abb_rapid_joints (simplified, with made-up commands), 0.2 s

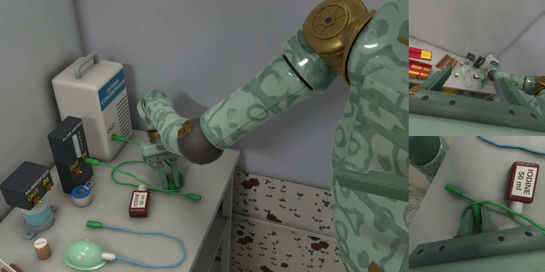R joints 46 21 110 70 87 126 -46, 197 -567 815, 8 40 -91, 98 -22 -1, 19. L joints 68 50 -57 143 79 -46 -124, 339 4 1274, 28 -92 -27, -87 -36 35, 110. Torso joints 425. Base. Camera 578 151 1580, -45 -66 -60, -82 57 -1
T_ROB_R: MoveAbsJ [45.6,20.7,110.3,69.7,86.9,126.2,-45.5], v10, fine, tool0;
T_ROB_R: g_MoveTo 19.2;
T_ROB_L: MoveAbsJ [68.5,49.8,-56.6,143.3,79.1,-46.1,-123.5], v10, fine, tool0;
T_ROB_L: g_MoveTo 110.0;
Set_torso [425.5];
Set_base [0.0,0.0,0.0];

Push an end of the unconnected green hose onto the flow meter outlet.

T_ROB_R: MoveAbsJ [45.6,20.8,110.3,69.5,86.9,126.2,-45.4], v10, fine, tool0;
T_ROB_R: g_MoveTo 0.1;
T_ROB_L: MoveAbsJ [68.5,49.7,-56.6,143.3,79.1,-46.1,-123.5], v10, fine, tool0;
